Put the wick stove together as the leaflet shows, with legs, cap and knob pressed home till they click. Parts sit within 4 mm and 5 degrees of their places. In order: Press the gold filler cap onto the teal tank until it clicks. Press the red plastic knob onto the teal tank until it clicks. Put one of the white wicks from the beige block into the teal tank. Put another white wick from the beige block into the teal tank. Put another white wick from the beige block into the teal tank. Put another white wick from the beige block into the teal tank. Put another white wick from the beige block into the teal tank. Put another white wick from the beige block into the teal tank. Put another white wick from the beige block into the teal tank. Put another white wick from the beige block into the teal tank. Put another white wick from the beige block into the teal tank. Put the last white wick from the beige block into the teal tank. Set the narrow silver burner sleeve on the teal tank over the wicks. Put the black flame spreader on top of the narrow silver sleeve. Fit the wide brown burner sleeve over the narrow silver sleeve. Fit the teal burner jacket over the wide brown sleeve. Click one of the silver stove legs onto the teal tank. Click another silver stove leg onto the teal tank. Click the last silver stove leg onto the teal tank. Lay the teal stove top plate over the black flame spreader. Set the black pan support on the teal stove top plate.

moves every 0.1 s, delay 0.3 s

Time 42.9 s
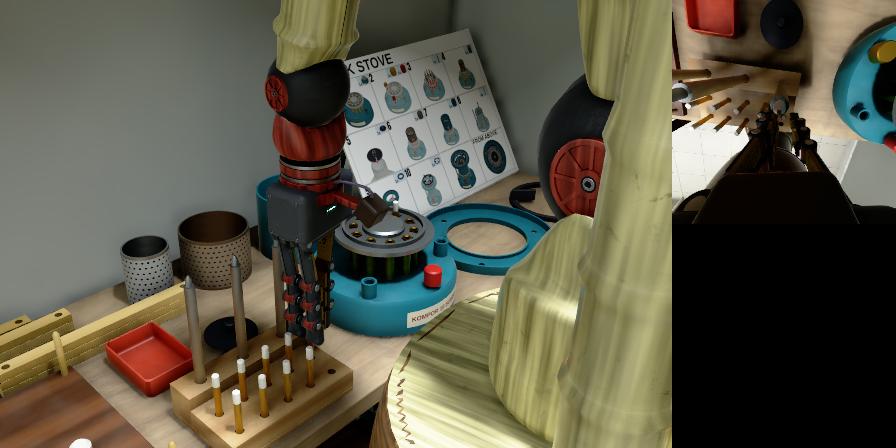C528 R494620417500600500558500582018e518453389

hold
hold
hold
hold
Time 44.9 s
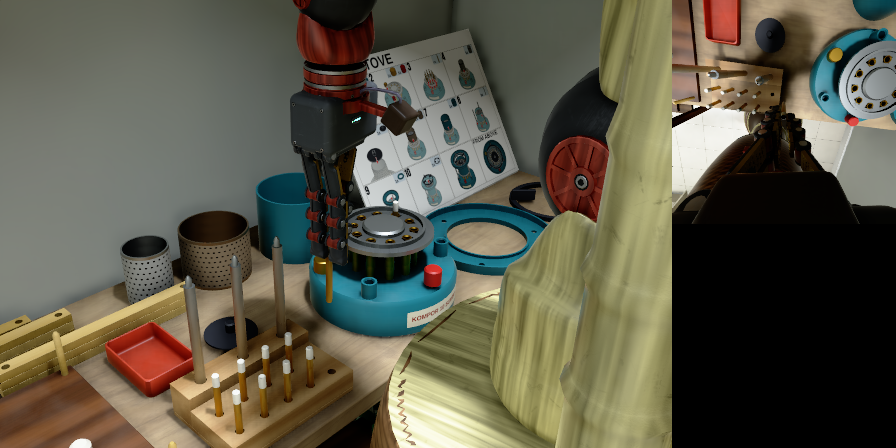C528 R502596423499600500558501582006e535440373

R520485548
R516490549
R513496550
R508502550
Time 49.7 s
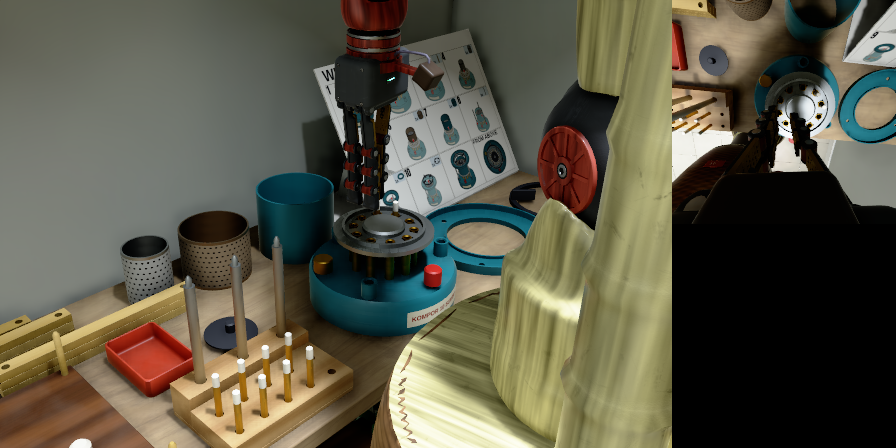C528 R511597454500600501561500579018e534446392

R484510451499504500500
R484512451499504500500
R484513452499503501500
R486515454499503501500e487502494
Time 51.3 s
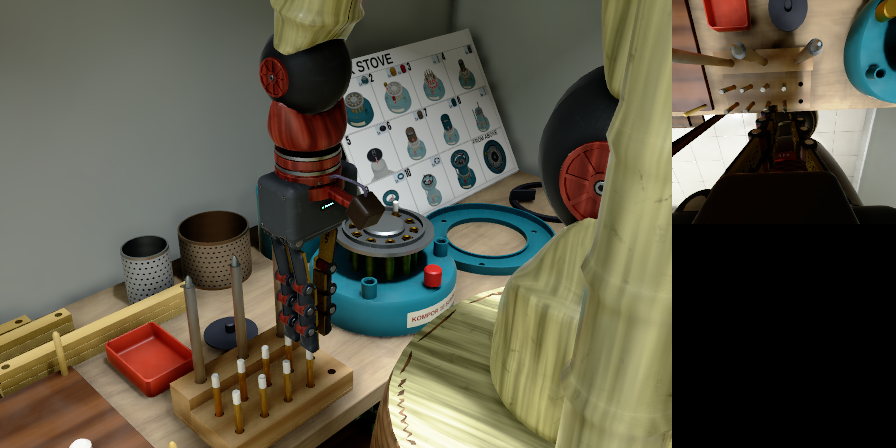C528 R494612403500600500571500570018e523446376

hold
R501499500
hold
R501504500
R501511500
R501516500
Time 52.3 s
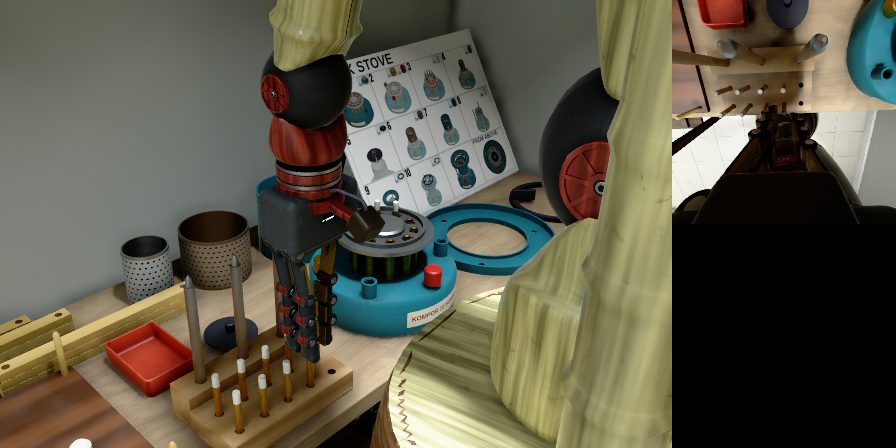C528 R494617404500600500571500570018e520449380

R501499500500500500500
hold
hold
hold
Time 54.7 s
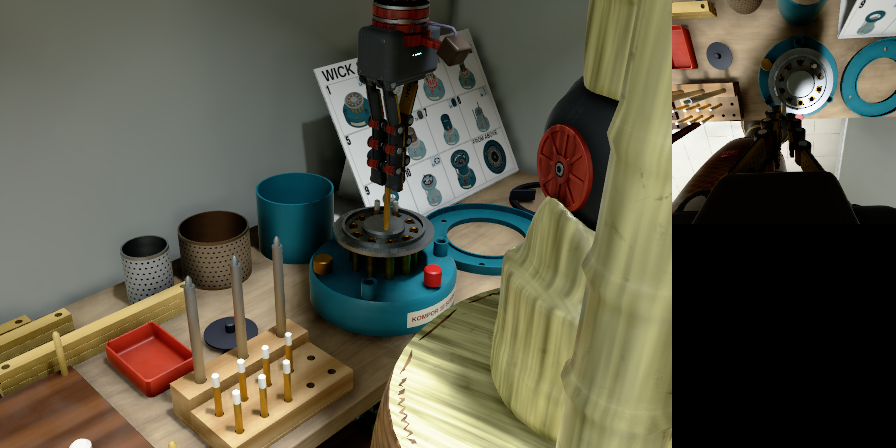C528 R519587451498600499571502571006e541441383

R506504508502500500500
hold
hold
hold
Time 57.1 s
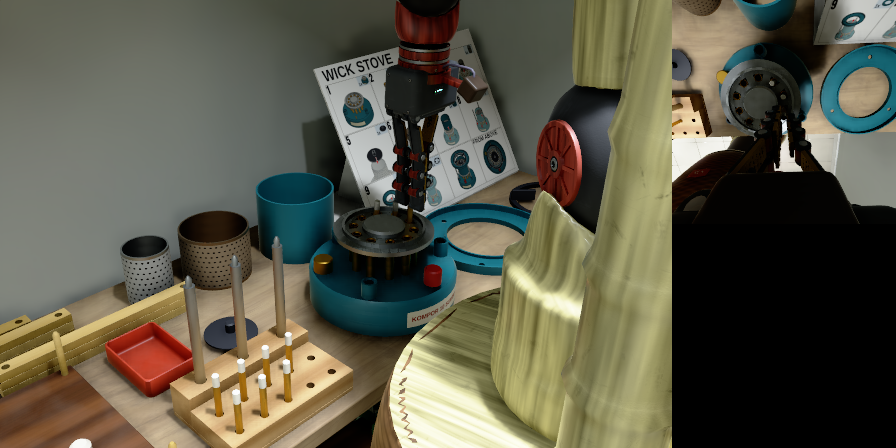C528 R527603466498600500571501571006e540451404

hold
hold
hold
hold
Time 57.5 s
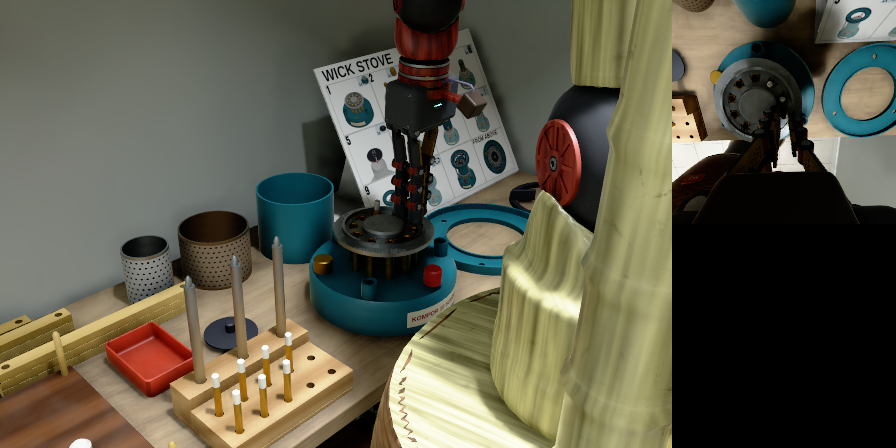C528 R527608466498600501571501571012e540453406

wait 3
R500498498
hold
R500498498
hold
hold
R500487498500500500504
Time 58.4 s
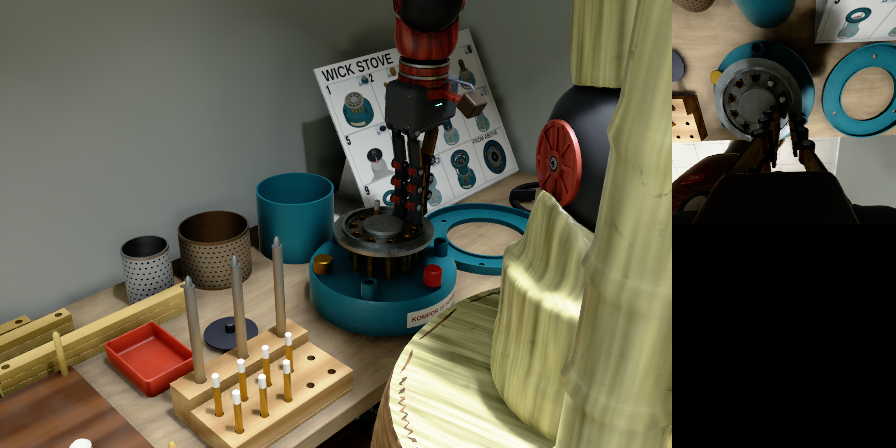C528 R527607466498600501571501571014e540453406

R499475497
R493469489
R487471478
R479474469
R473478461
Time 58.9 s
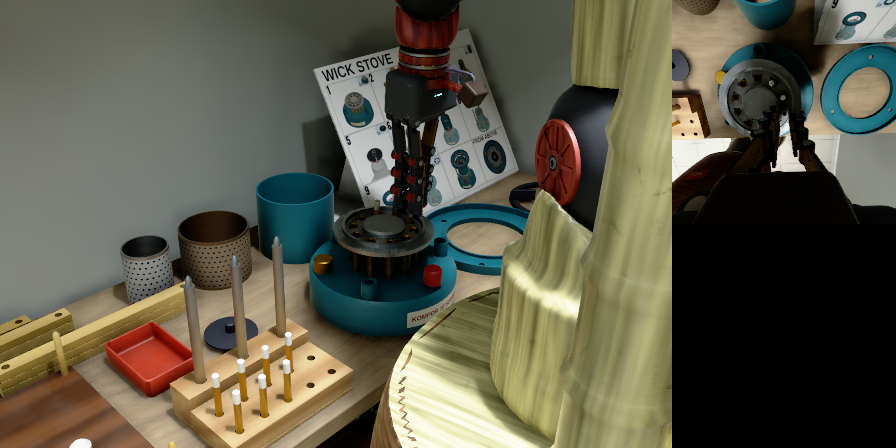C528 R527604466498600501571501571014e540450402

R470483457499500500500
R470487455
R470490454
R469491454498500500500
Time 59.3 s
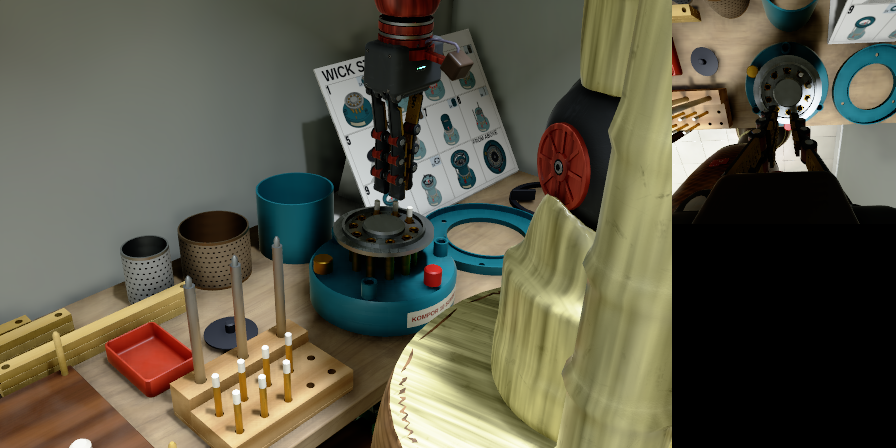C528 R519592454499600502571500571018e539443387

R469493454
R469495455
R470498456
R472501458
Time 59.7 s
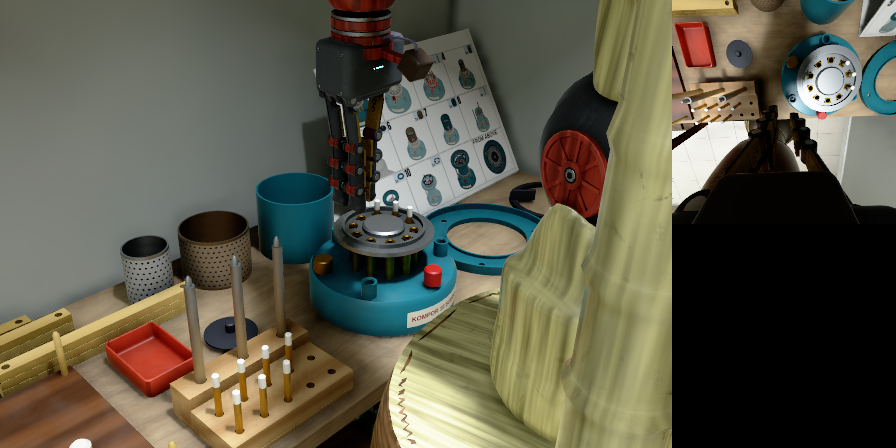C528 R506587434500600501571499571018e538439373

R478505467
R486510477
R493520488
R498530497
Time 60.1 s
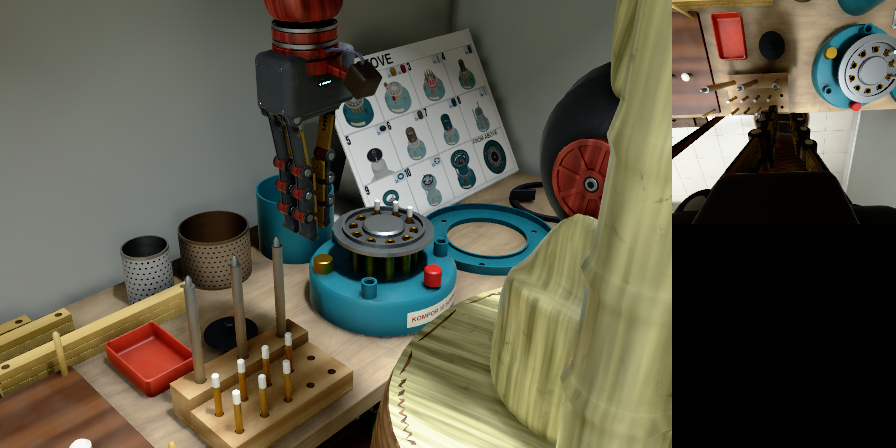C528 R492587416501600501571499571018e538438365

R501539501e470514531
R501543501
R501537499
R502525498
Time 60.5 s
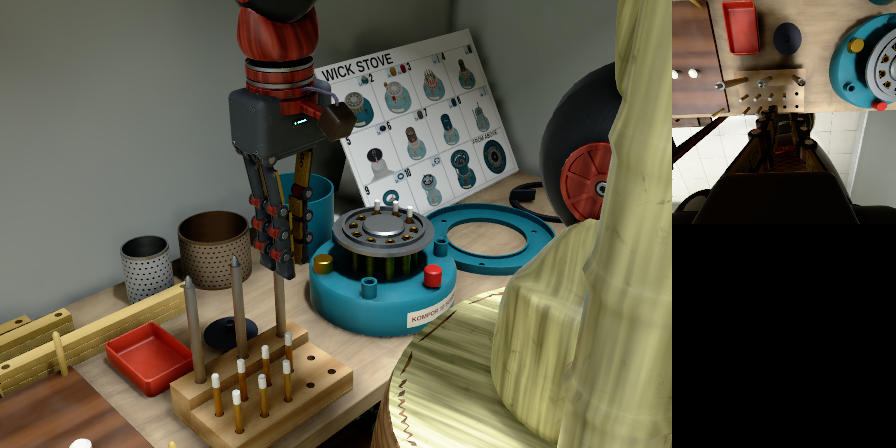C528 R488595409500600500571500571018e532440368

R502511499
hold
hold
R501499500500500500500
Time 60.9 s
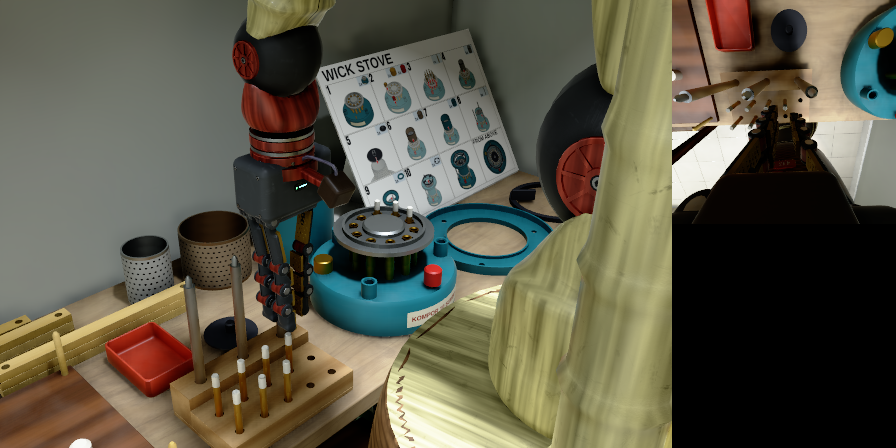C528 R488611410500600499571500571018e521447379

hold
R501503501
R501511501
R501516501
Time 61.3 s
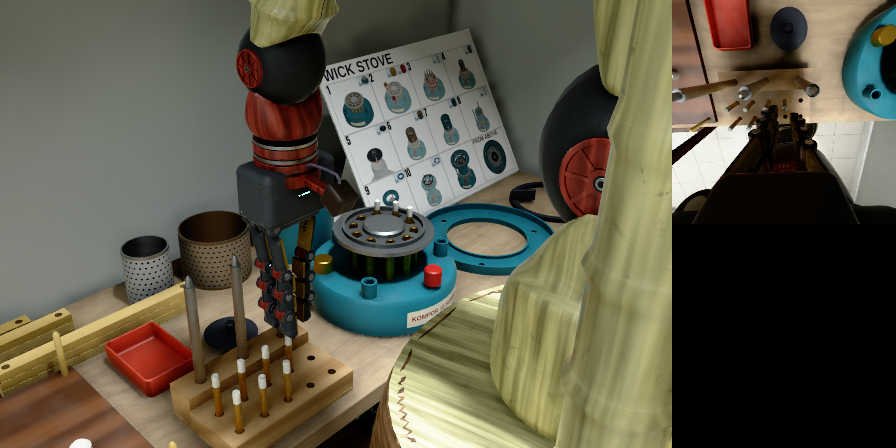C528 R488612409500600500571500571018e520447380

R501516501
R501511501500500500482
R502505499
hold
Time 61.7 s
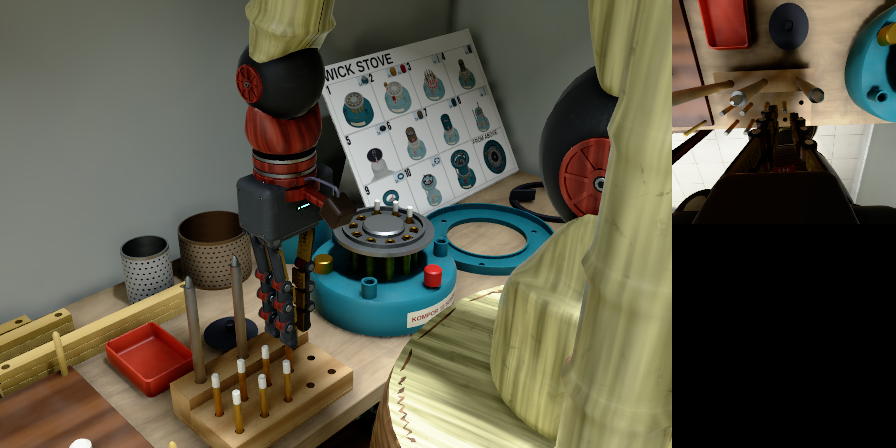C528 R488616410500600500571500571018e517450383

R501499499
R501499500
hold
hold
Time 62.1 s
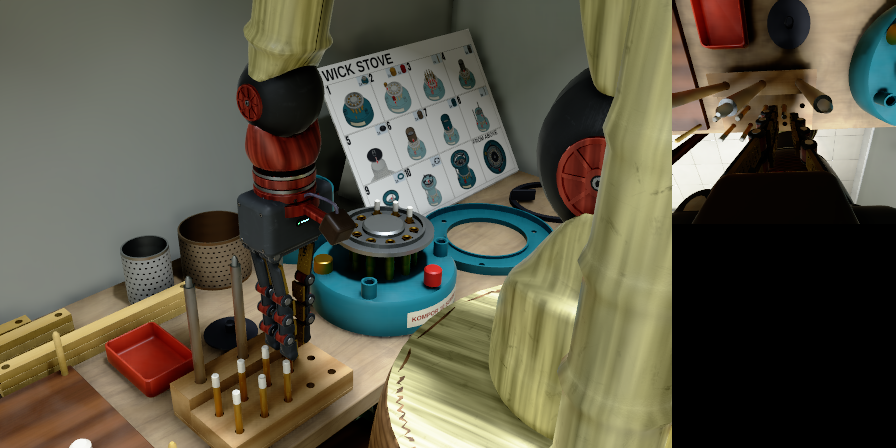C528 R488620410500600499571500571018e514452385

hold
hold
hold
hold
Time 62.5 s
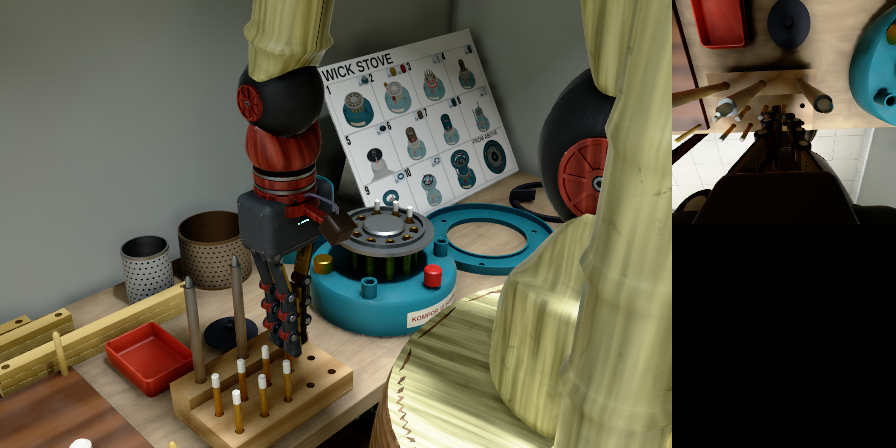C528 R488620410500600500571500571007e514452385

R502499501
hold
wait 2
R501487500
R501474500
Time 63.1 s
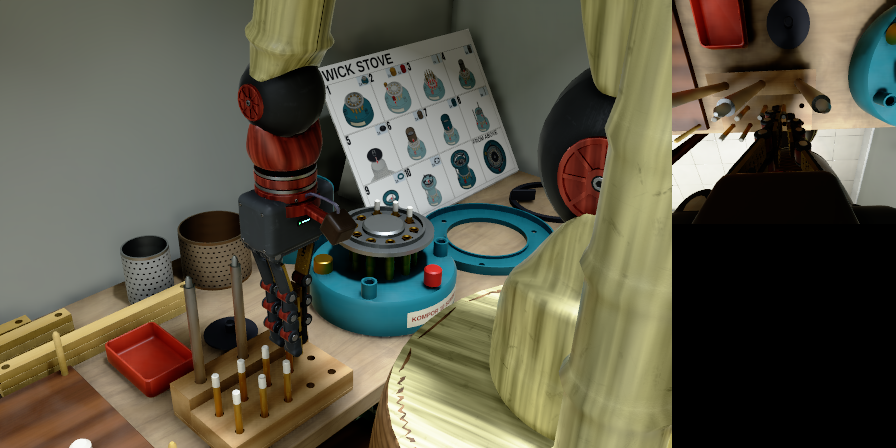C528 R488620410500600499571500571006e514452386

R501464500
R502459500
R501456500
R501457502
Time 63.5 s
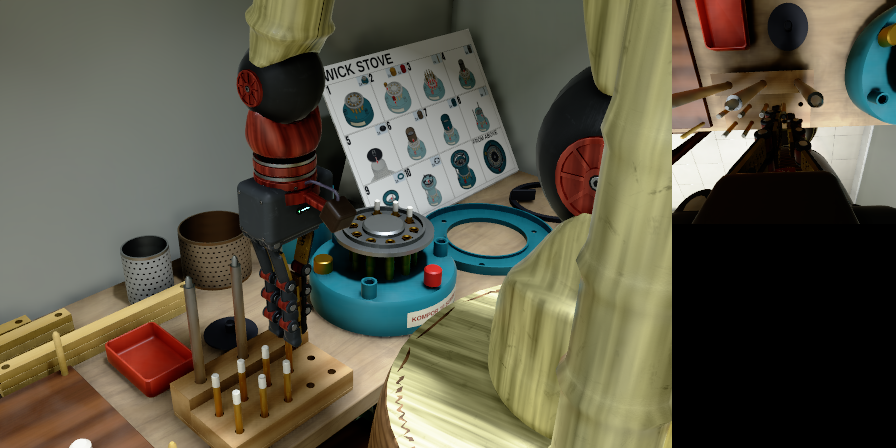C528 R488615410500600500571500571006e518449382

R507463508
R513469516
R522476527
R530481536
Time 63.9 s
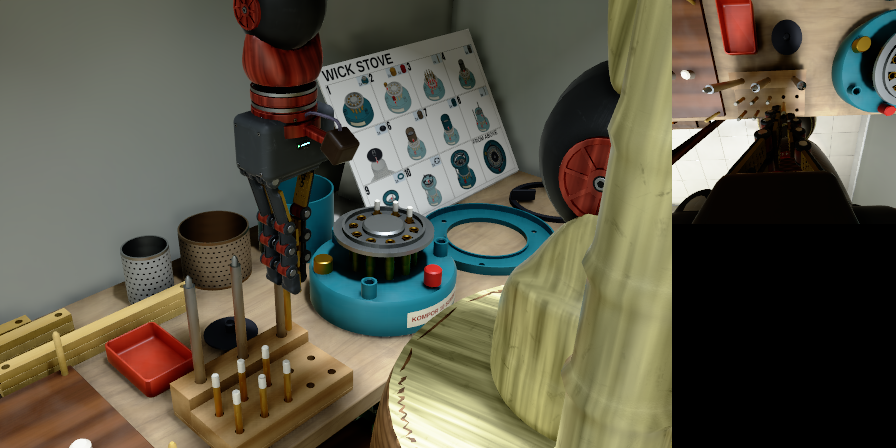C528 R489597410500600500571500571006e530440370

R534487541501500500500
R535491542
R535494542
R536496541
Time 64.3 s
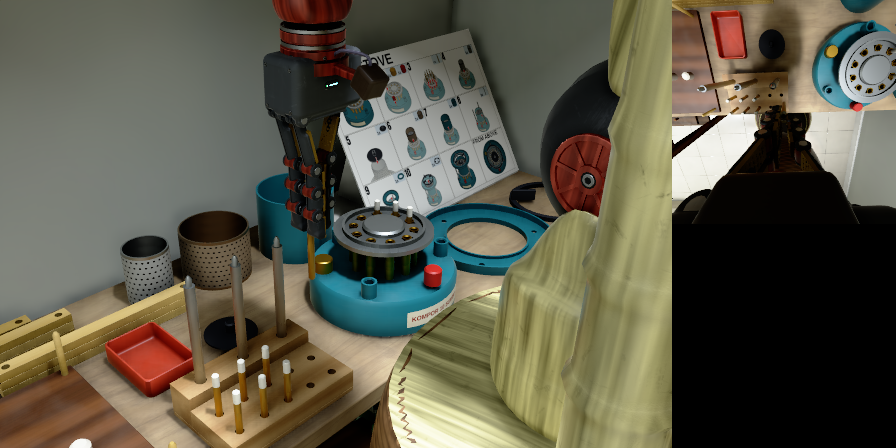C528 R497586421499600499571501571006e538437367

R536498542
R535500542
R534503539
R531506535
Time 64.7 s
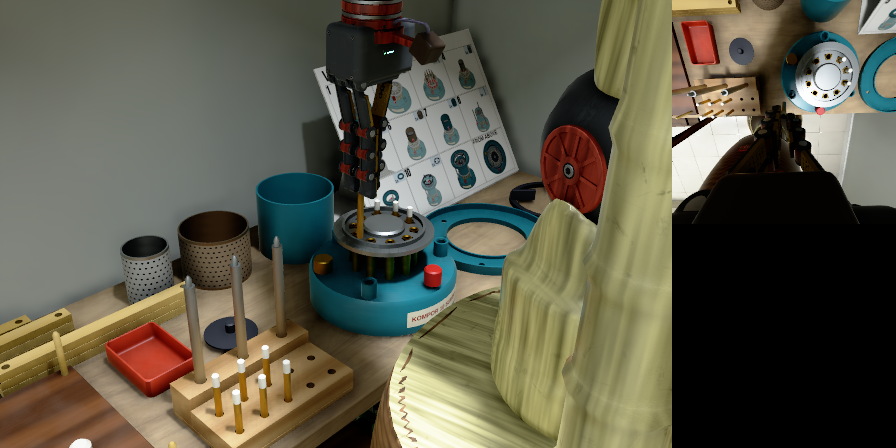C528 R509584436498600499571502571006e541438374

R522509526502500499500
R514510516
R506506506
hold
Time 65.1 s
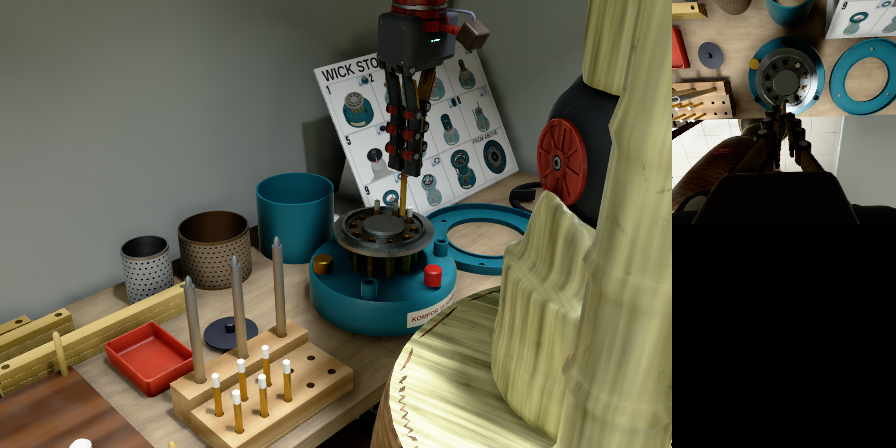C528 R525585456498600499571502571006e543441385

hold
R501499499
R501501499
R500506499
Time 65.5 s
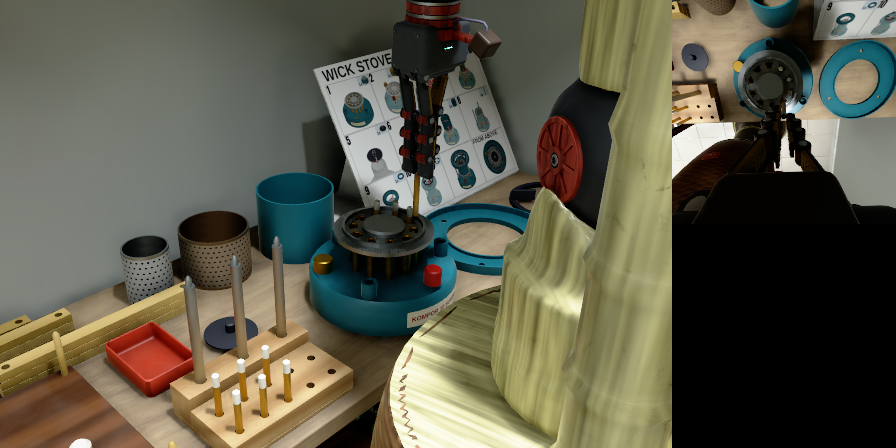C528 R529588460499600500571500571006e543443389

R499511497
R500511497
R500508498
R500506498
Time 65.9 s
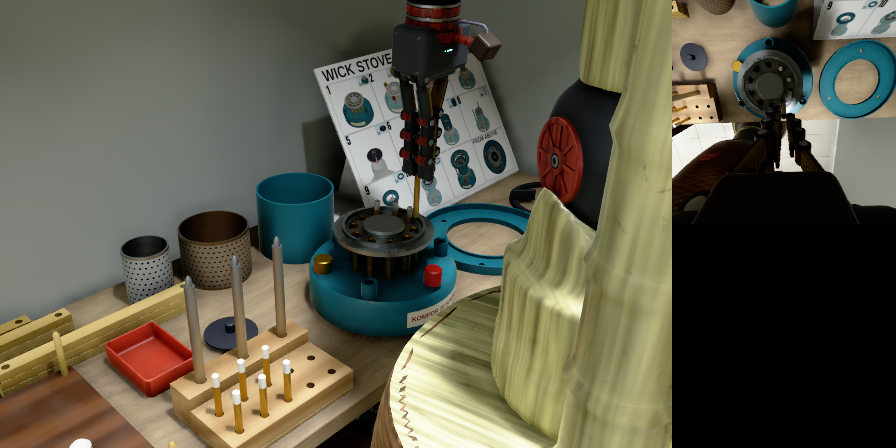C528 R529589460499600501571500571006e543443390

R500508498
R501517499
R500526499
R500526499
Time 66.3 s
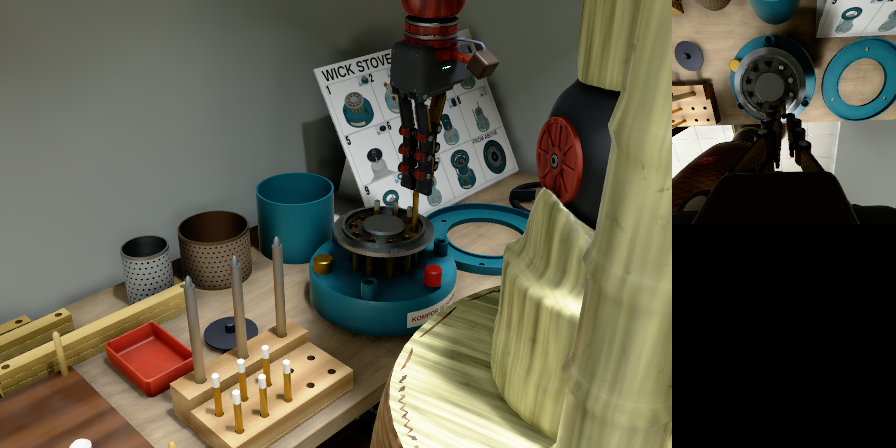C528 R529594460499600500571500571006e542445393

R500520499500500500510
R501510498501500500507
R501504498
hold
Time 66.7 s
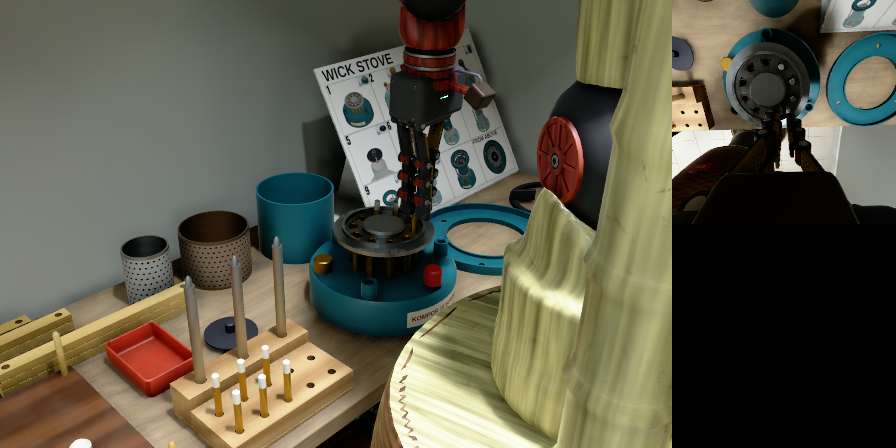C528 R529604460499600500571501571006e541449401

hold
hold
hold
hold
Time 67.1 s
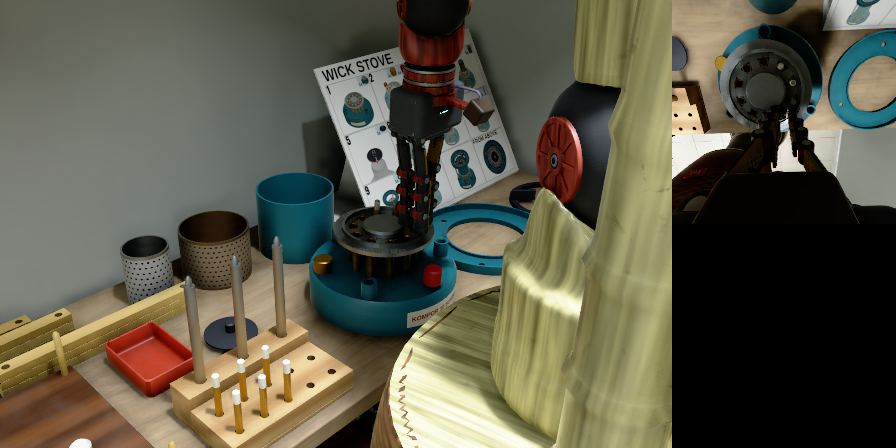C528 R529608460499600501571500571016e540451403

hold
hold
hold
R499498498
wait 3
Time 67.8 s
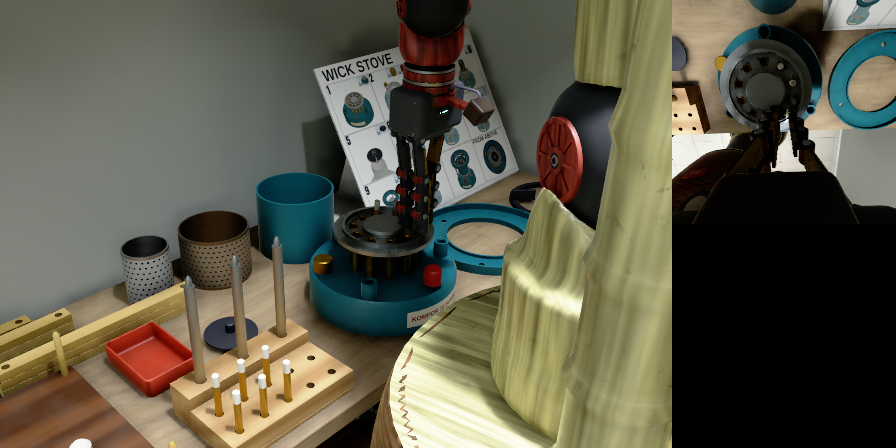C528 R529608460499600501571500571014e540451402

R500488498500500500504
R499477497
R495474491
R490479482
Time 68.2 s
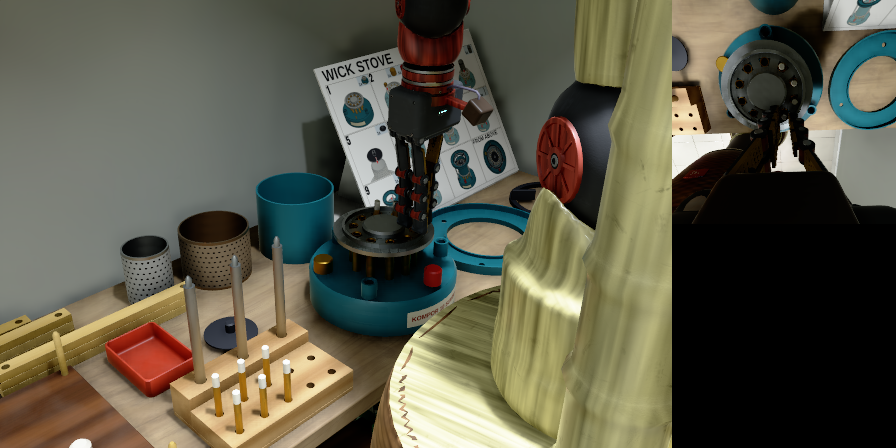C528 R528607459499600500571500571014e540451402

R482486471
R475492461
R472498455
R471501454
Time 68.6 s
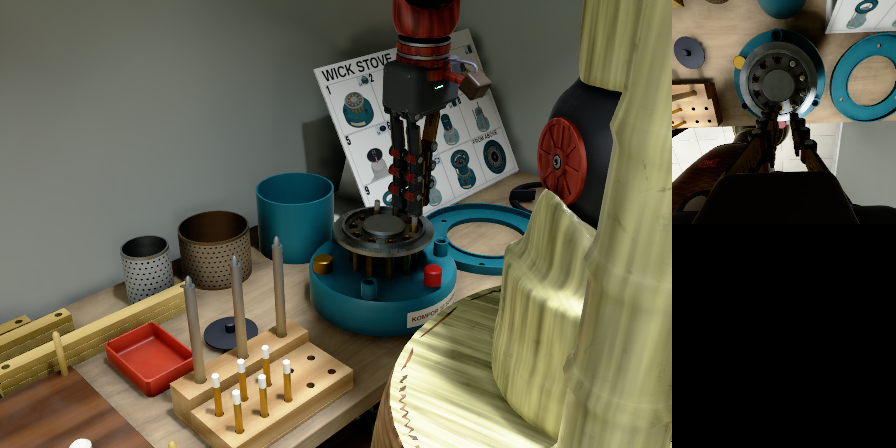C528 R525598454499600501571500571018e541446394

R471505455
R472507455498500501500
R472509455
R472510456
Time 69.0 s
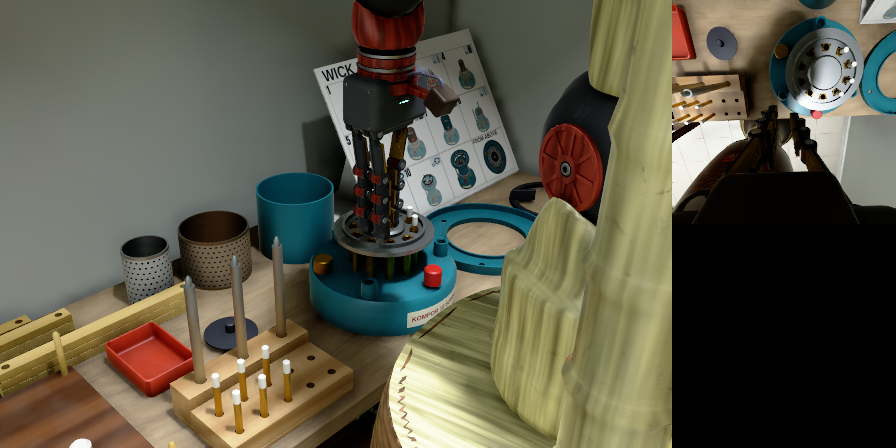C528 R515597438500600501571499571018e537442382

R472511456
R473512456
R475515458
R477516463
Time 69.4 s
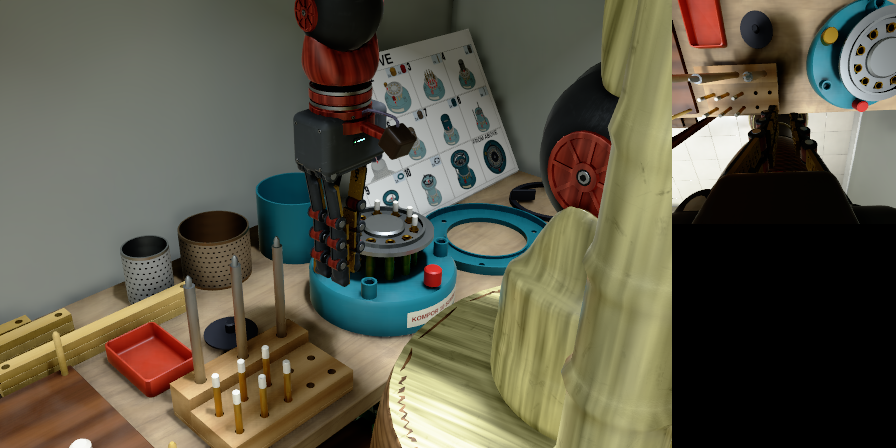C528 R501602417501600501571499571018e533442376

R483515473
R490513484
R496508493499501501500
R500502498499501501500
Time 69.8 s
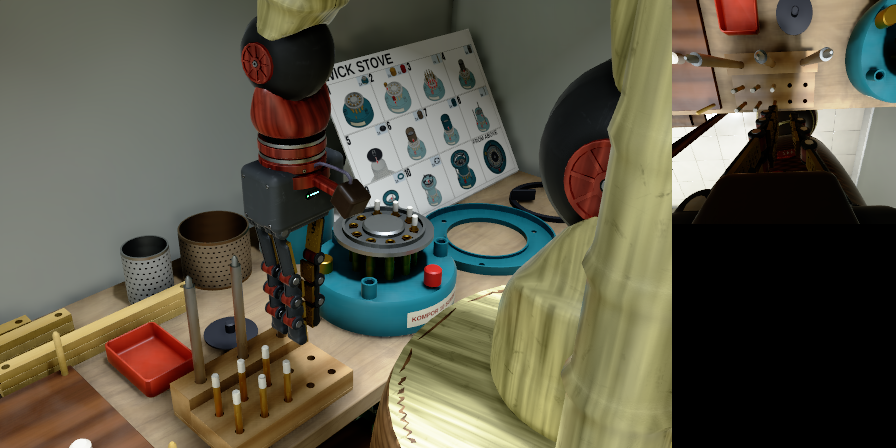C528 R490609400501600501571499571018e525444372

hold
hold
hold
hold
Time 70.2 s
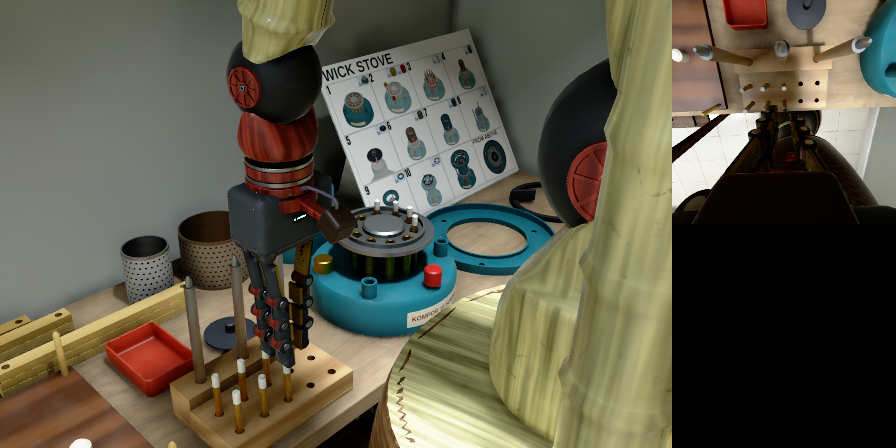C528 R488612397500600500571500570018e521446373

R501499501
R502499502
hold
hold
R501499500
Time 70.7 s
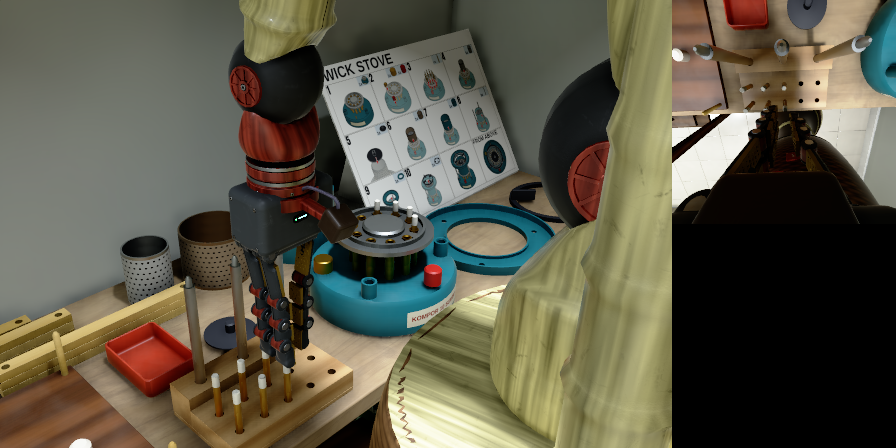C528 R488612397500600500571500570018e521446373

hold
R501503500
R502511501
R502516501
R501515500
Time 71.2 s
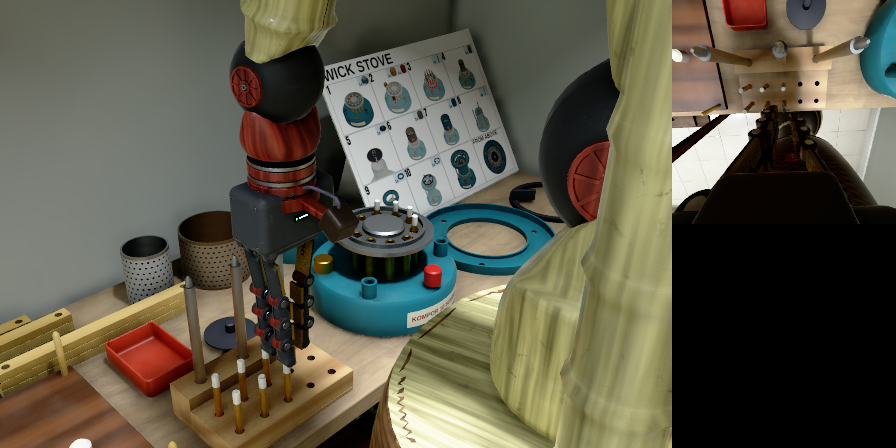C528 R488612398500600500571500570018e521446373

R501510500500500500482
R502505500
hold
R501499500500500501500
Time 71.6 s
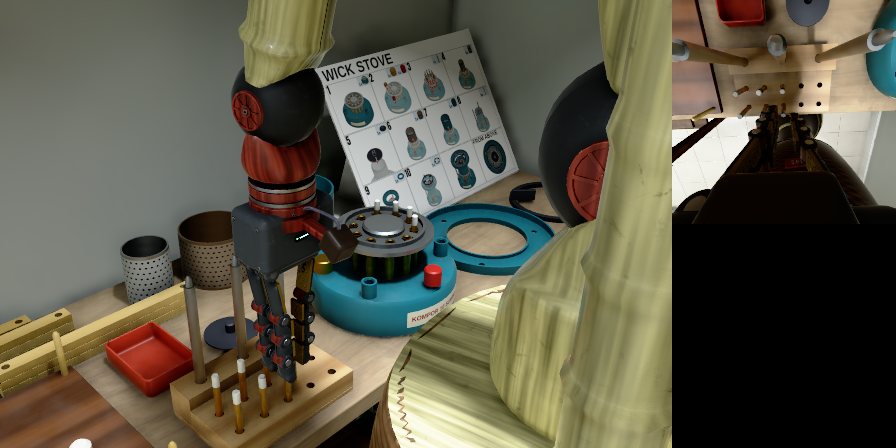C528 R488618398500600500571500570018e516450377

hold
hold
hold
hold
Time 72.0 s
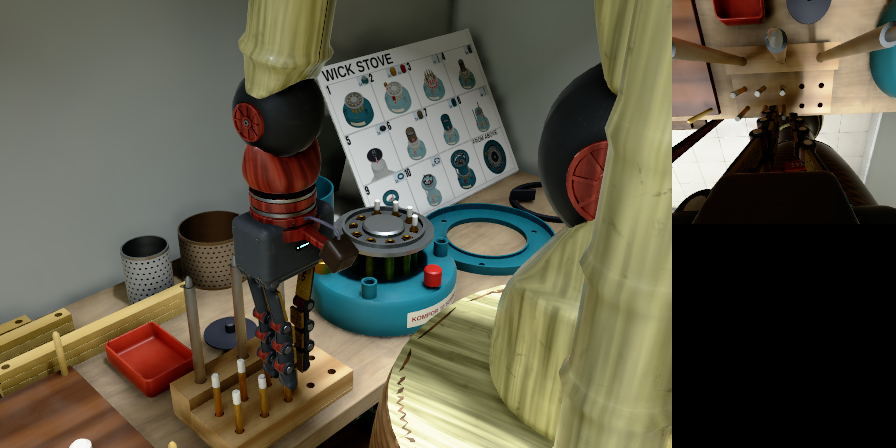C528 R489620398500600500571500570013e514451378

hold
R502487500
R502474500
R503467502
